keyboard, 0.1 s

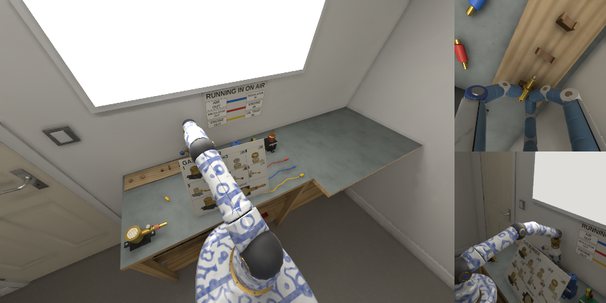R -204 726 669, -2 100 5, -41 -5 91, 8, tips 0 -22 134, 6 4 133, -5 4 134. Base. Camera 759, 0 71 70, 100 0 0

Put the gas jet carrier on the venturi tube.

> r3 x8
